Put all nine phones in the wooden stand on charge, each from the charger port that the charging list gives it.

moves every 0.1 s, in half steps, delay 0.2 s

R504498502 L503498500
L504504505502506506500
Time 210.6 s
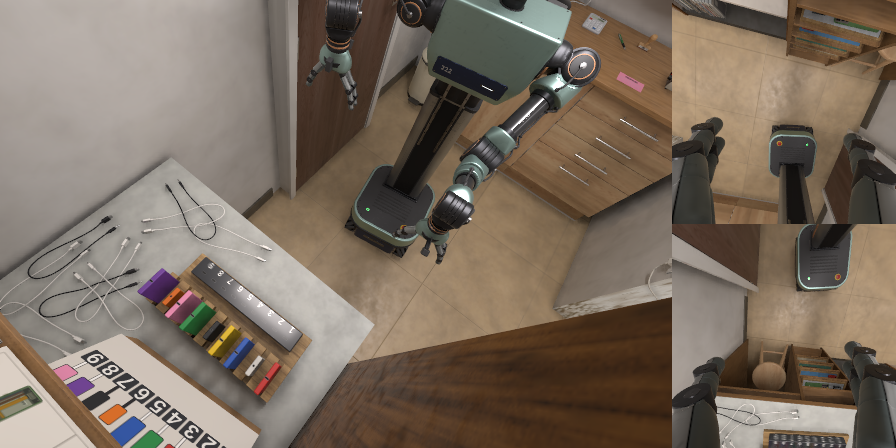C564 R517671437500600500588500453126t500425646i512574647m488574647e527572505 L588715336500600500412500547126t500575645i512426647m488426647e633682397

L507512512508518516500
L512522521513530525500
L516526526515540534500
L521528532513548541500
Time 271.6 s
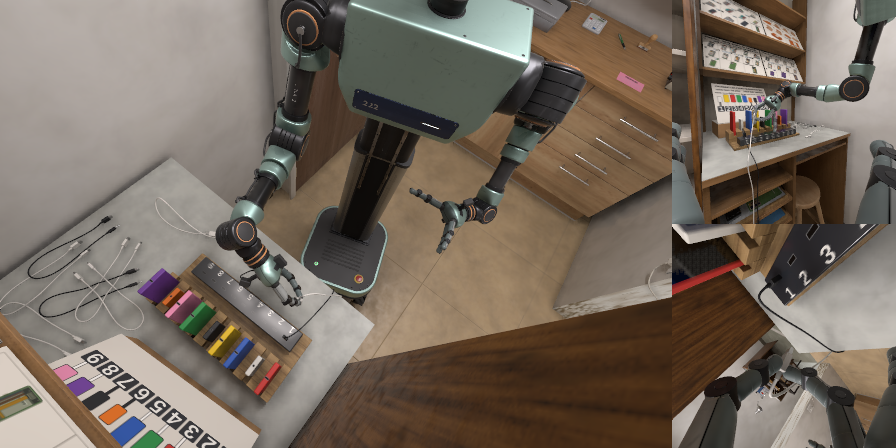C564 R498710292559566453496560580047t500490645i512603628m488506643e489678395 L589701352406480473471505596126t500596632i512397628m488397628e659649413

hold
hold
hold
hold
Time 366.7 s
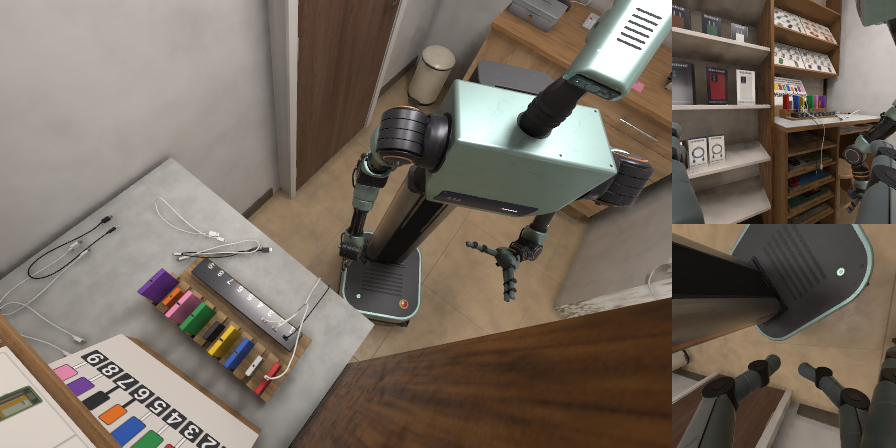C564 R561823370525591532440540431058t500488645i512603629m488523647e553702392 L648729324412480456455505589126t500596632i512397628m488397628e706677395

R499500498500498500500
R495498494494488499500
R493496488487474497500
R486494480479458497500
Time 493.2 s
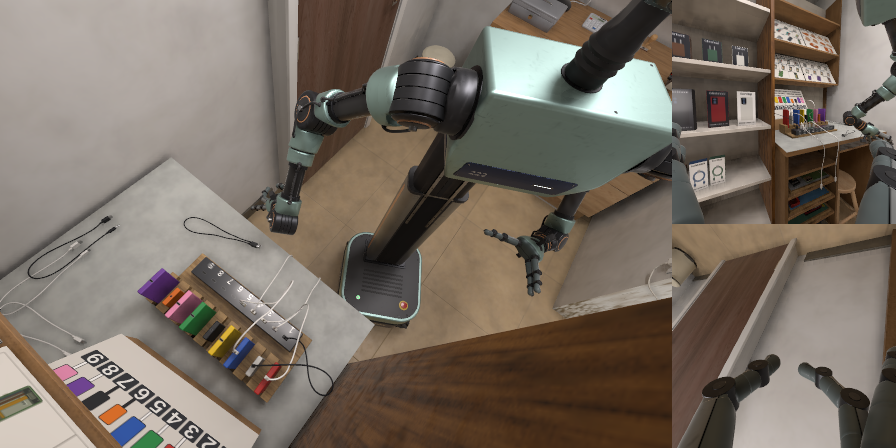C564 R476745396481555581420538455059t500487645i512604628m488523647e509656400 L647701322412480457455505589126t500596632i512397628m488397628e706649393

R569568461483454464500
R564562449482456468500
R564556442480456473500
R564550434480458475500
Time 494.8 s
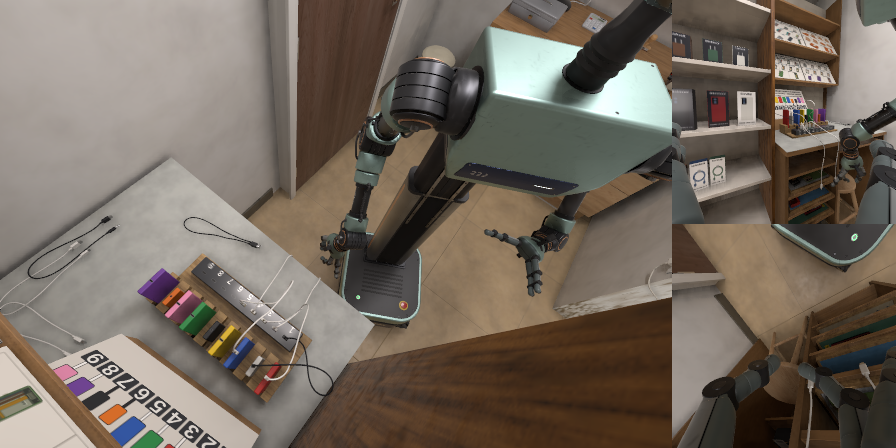C564 R523783354470594516535526410059t500487645i512604628m488523647e550670398 L647701322412480457455505589126t500596632i512397628m488397628e706649393

hold
R499500498
hold
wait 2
R499504498 L499502498
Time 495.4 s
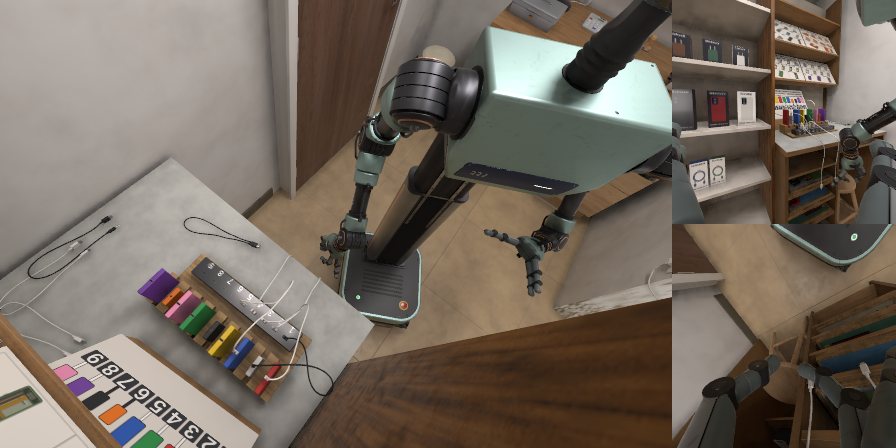C564 R523783354470594516535526410059t500487645i512604628m488523647e550670398 L647701322412480457455505589126t500596632i512397628m488397628e706649393

R499514498e500514500 L500514500e500514500
R500528500e500530503 L500528500e501530502
R500540500e501540502 L499540498e500542500
R500550500e501544494 L499550498e495548497
R500552500e501544494 L499550498e495548497
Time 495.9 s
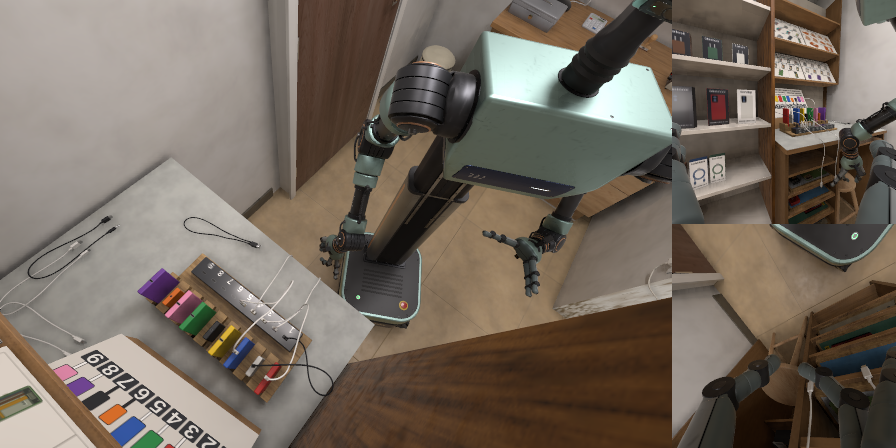C564 R522786354470594516535526410059t500487645i512604628m488523647e550674397 L647703322412480457455505589126t500596632i512397628m488397628e706652393

R500542500e500540500 L500540500e500542500
R499540498e500540500 L500540500e500542500
R500538500e501540502 L500538500e500540500
R500540500e501540502 L499540498e500540500
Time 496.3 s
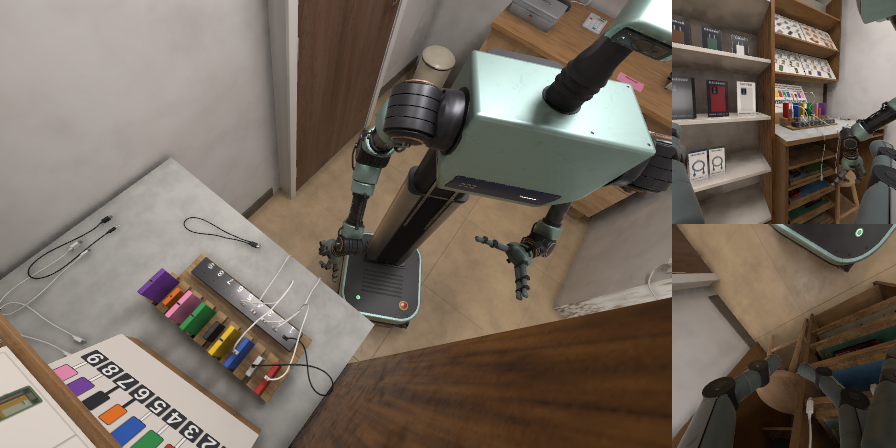C564 R522797354470594516535526410059t500487645i512604628m488523647e550683396 L647715322412480457455505589126t500596632i512397628m488397628e705662393

R500540500e501540502 L499540498e500540500
R499538498e501540502 L499538498e500540500
R499534498e501538504 L500532500e504536502
R500522500e500532510 L500522500e508526504
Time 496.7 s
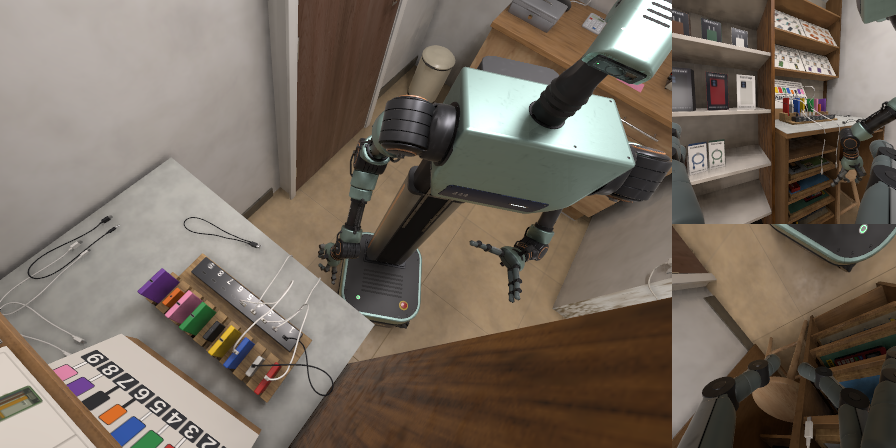C564 R523806354470594516535526410059t500487645i512604628m488523647e550692397 L647724322412480457455505589126t500596632i512397628m488397628e705671392

hold
hold
R499500498
hold
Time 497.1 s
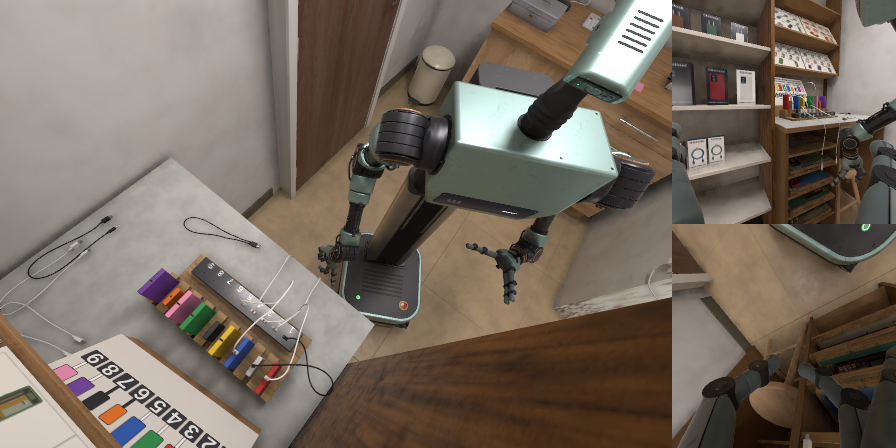C564 R523811354470594516535526410059t500487645i512604628m488523647e550698398 L647729322412480457455505589126t500596632i512397628m488397628e706677393

hold
R507494481497492503500
R518484462495480504500
R533474446493472504500
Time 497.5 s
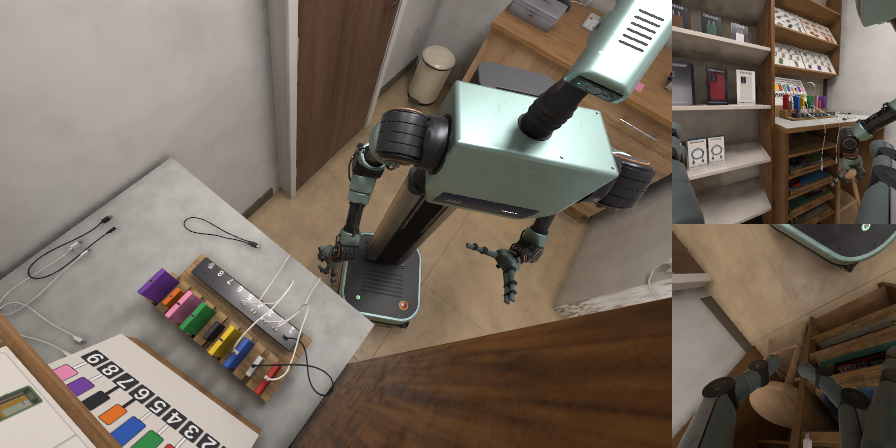C564 R522811354470594516535526410059t500487645i512604628m488523647e550698398 L647729322412480457455505589126t500596632i512397628m488397628e706677393

R542468434491468502500
R537466422490468503500
R522470417491470505500
R489484421493480504500 L499500498
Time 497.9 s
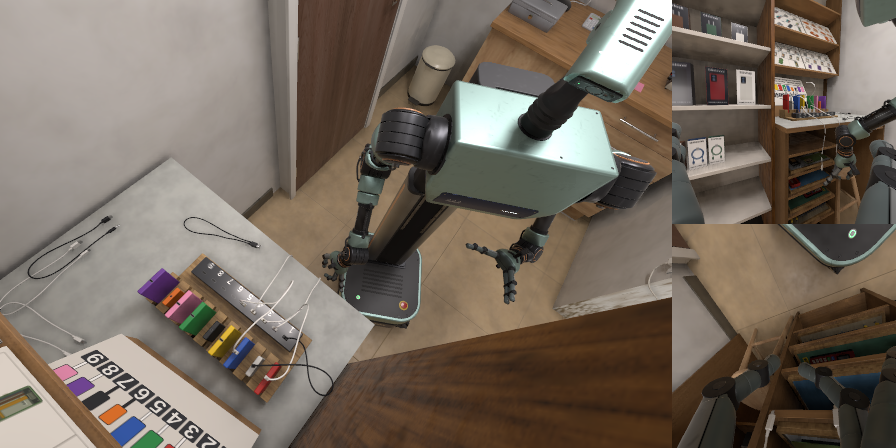C564 R529806342466594505551523417059t500487645i512604628m488523647e557698398 L647729322412480457455505589126t500596632i512397628m488397628e706677393

R460498430496492501500
R452504446
R463504465
R482502484
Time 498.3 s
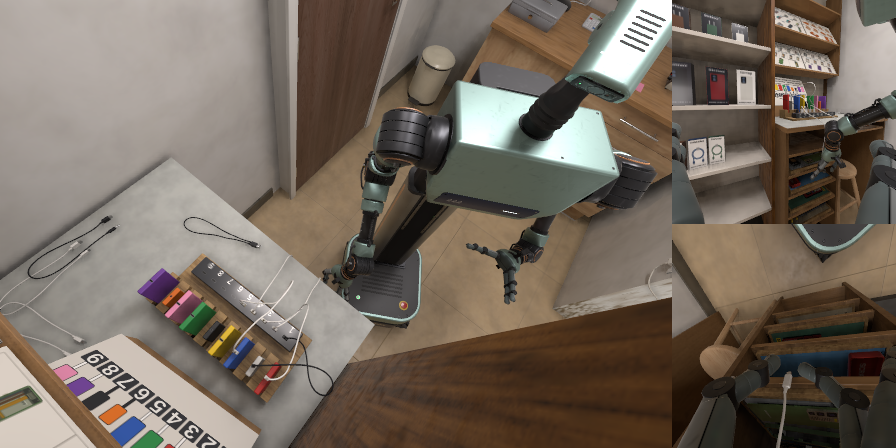C564 R529802327463593495562520424059t500487645i512604628m488523647e558701392 L648729322412480457455505589126t500596632i512397628m488397628e706677393

R493500495
hold
hold
R500500500t500503500m500498500
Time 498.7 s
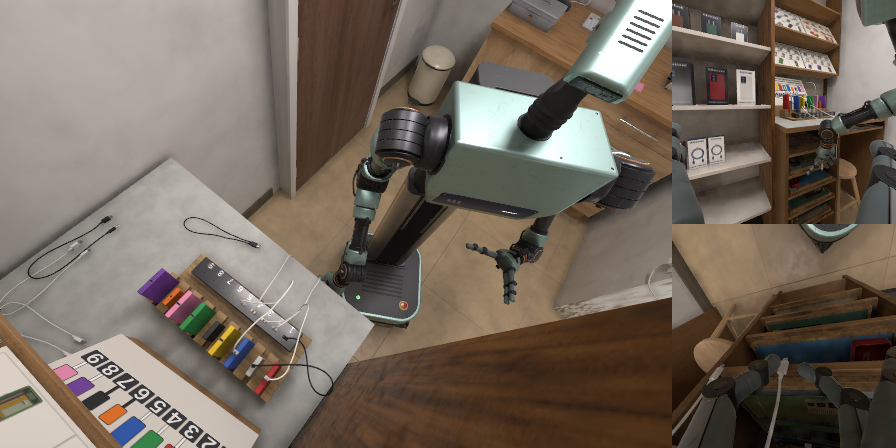C564 R522803321464593495562520424059t500487645i512604628m488523647e553703388 L647729322412480457455505589126t500596632i512397628m488397628e706677393

hold
Rt500503500
hold
hold
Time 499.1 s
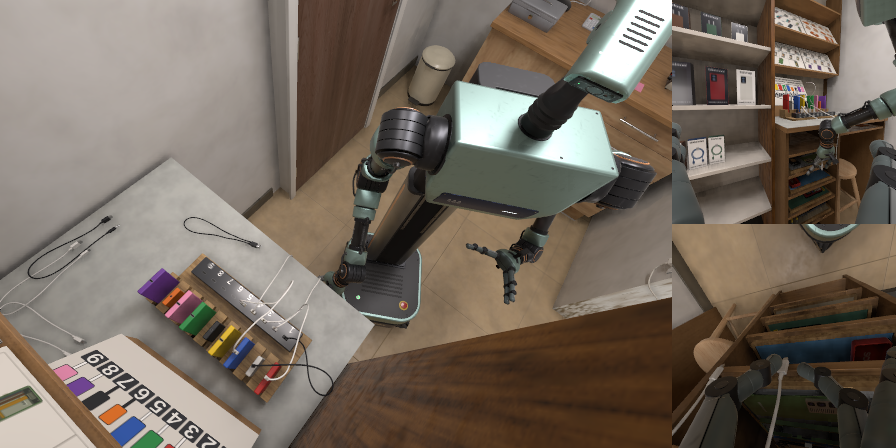C564 R522803321464593494562520424055t500490645i512604628m488521647e553703388 L647729322412480457455505589126t500596632i512397628m488397628e706677393

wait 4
R492510496500494500500
R481518493500490500500
R478518492
R479512494
R481510495502498499500
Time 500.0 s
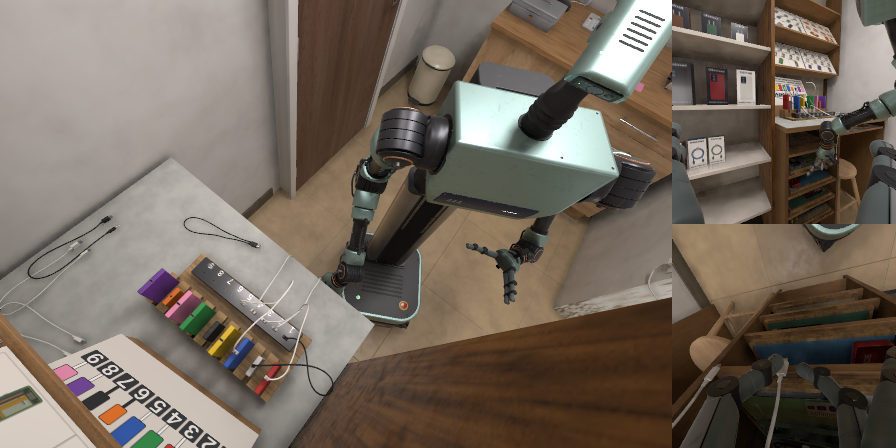C564 R520805320464593493565520427054t500491645i512604628m488521647e552703387 L647729322412480457455505589126t500596632i512397628m488397628e706677393

R481508495
hold
hold
R499500498
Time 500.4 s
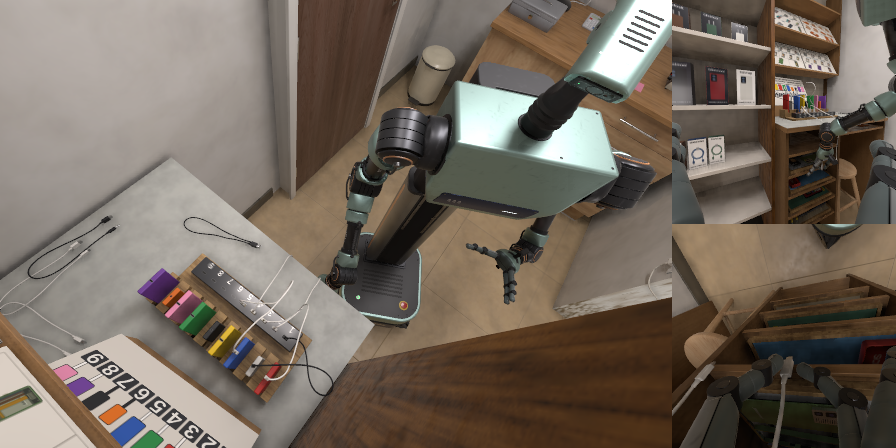C564 R516808319464593493566520428054t500491645i512604628m488521647e548704384 L647729322412480457455505589126t500596632i512397628m488397628e706677393

hold
Rm500491500
Rm500487499
hold
hold
